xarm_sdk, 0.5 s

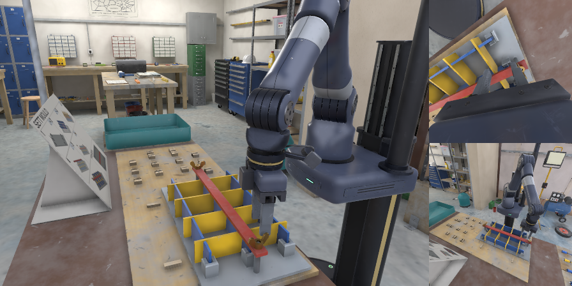R 437 305 105, 0 0 -100, 14 99 0, 45. Base. Camera 664 752 434, -26 -91 -32, -96 28 1
arm.set_servo_cartesian([437.4, 304.8, 104.7, -179.9, 0.2, 171.8])
arm.set_gripper_position(351)
base.move(0.0, 0.0, 0.0)

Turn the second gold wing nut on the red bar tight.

arm.set_servo_cartesian([459.1, 336.7, 104.3, -179.8, -0.1, 183.7])
arm.set_gripper_position(352)
base.move(-0.1, 0.1, 0.0)
